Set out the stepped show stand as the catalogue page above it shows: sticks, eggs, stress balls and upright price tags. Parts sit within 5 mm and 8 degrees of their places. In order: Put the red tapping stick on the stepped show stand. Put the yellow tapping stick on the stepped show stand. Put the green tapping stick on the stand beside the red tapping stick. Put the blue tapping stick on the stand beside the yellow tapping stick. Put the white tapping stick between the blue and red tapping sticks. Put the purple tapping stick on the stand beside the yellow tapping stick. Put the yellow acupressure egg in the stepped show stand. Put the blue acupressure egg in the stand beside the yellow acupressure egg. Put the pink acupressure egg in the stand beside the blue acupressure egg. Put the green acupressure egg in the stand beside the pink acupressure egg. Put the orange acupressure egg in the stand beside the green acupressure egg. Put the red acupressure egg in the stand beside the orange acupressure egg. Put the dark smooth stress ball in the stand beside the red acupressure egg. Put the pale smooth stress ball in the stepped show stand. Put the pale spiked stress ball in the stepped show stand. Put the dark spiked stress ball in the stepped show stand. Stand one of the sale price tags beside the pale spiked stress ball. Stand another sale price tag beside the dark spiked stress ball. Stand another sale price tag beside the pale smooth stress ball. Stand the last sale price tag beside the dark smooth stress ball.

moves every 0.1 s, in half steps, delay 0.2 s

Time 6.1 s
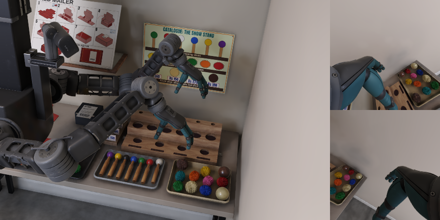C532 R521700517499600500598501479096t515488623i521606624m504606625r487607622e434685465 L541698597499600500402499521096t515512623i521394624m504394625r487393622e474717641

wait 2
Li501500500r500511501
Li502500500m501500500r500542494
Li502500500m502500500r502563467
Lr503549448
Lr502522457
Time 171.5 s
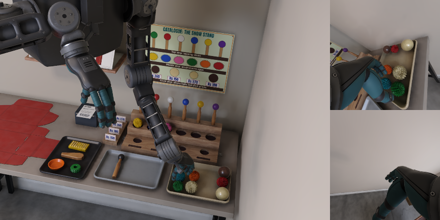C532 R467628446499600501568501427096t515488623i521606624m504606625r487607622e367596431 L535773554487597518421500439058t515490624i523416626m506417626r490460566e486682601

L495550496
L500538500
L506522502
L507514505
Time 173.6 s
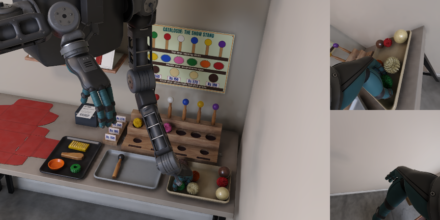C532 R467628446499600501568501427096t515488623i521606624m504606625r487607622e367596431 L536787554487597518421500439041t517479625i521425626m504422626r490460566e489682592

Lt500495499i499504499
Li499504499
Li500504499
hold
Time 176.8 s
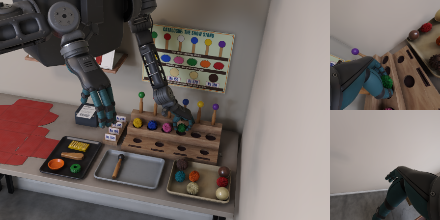C532 R467628446499600501568501427096t515488623i521606624m504606625r487607622e366596431 L539764631498598522400499493040t517479625i521427625m504422626r490460566e482644661

L503514512
hold
hold
hold
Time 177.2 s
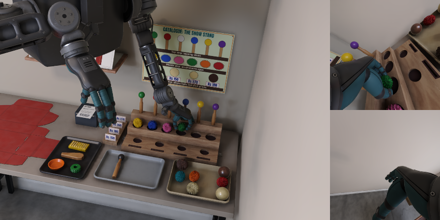C532 R467628446499600500568501427096t515488623i521606624m504606625r487607622e367596431 L539768637498598522400499495040t517479625i521427625m504422626r490460566e482644661

hold
L498510499t500497500i500501500
L499520497
L499524497
L499520497
L500512500
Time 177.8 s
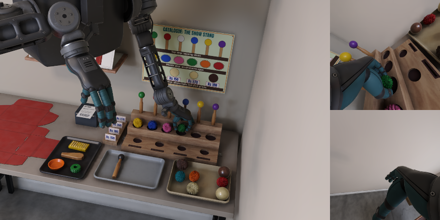C532 R467628446499600500568501427096t515488623i521606624m504606625r487607622e367596431 L539770637498598522400499495041t517480625i521426626m504422626r490460566e482646659

hold
hold
hold
Lt499503500i500498500m500498500
Li499498500
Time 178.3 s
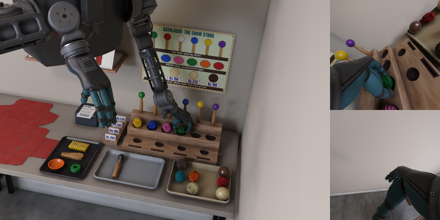C532 R467628446499600501568501427096t515488623i521606624m504606625r487607622e367596431 L539772637499598522400500495040t517480625i521427625m504423626r490460566e482647658

Lt500503500
Lt500504500i500498500m500498500
Lm500499500
Lt500504500
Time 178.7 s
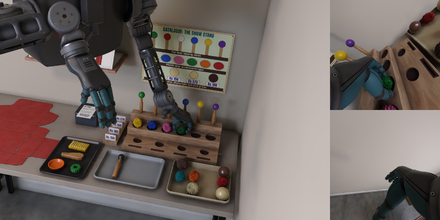C532 R467628446499600501568501427096t515488623i521606624m504606625r487607622e367596431 L539772637499598522400500495045t516483625i520426625m504420626r490460566e482647658

Lt500504500
hold
Lt499503500i501498500
hold
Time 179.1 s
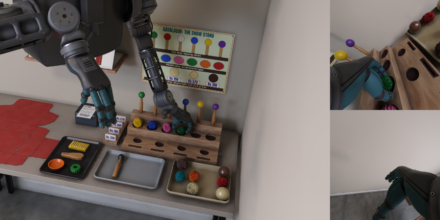C532 R467628446499600501568501427096t515488623i521606624m504606625r487607622e367596431 L539772637499598522400500495051t516489625i521426625m504420626r490460566e482647658

Lt499501500
Li500498500
hold
L500496500i503489501m503497499
L500484500i503487501
L500462496i504490501
L497436486i501499500
L498436458500506500500i500503500
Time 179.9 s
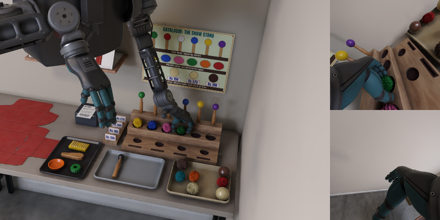C532 R467628446499600500568501427096t515488623i521606624m504606625r487607622e367596431 L539770637498598522400500495059t515489625i523415625m506417625r490460566e482645660

L505462422500518500500e511492505
L512490394500528500500
L517506388500536500500
L522510392500540500500
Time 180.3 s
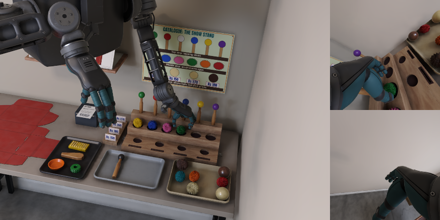C532 R468628446499600501568501427096t515488623i521606624m504606625r487607622e366596431 L539760629500598522400499500058t515490625i524416626m507417625r490460566e484640663

L523512395500540500500
L524510393500540500500
L524512393500540500500
L525512395500540500500e546534463
